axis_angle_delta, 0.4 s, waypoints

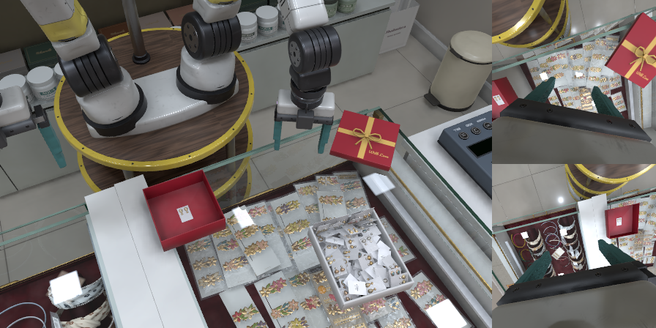R 469 -319 290, 0 0 -100, 0 100 0, 110. L 471 203 95, 0 0 -100, 50 87 0, 86. Camera 1000 -177 861, -55 26 -79, 42 91 0

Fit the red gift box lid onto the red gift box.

right position: 0.0 0.0 0.0; rotation: -0.65 -0.76 0.01 0.1
left position: -0.3 14.6 -1.2; rotation: 0.01 -0.01 -1.00 12.5
